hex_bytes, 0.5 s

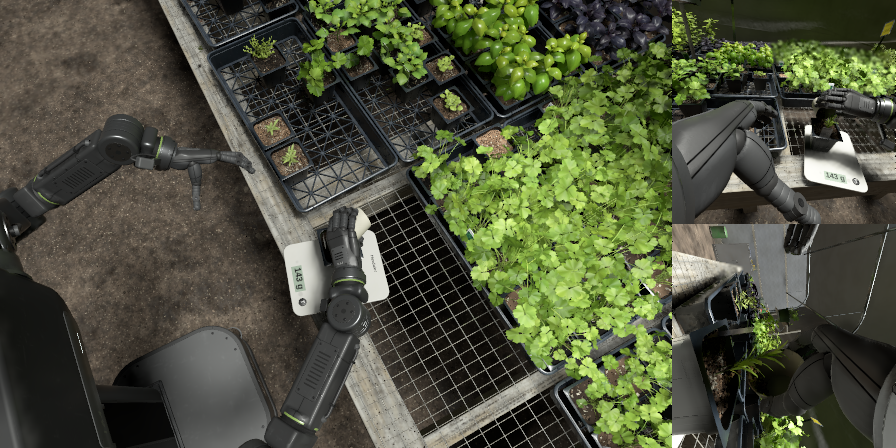R 33 863 332, 39 55 74, -52 -53 67, 54, tips 13 7 105, 17 74 105, 4 73 105, -10 68 102, -23 70 92. L -214 788 379, 47 67 -57, -78 0 -63, 81, tips 13 24 95, 18 -103 96, 3 -103 97, -10 -103 94, -24 -98 77. Camera 1007, 0 93 36, 100 0 0

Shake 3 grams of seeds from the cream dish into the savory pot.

7DB80082B8008008008368008008008008008008008008008008008008008008007FE800800800800800000800800800800800800800800800800800800800800800
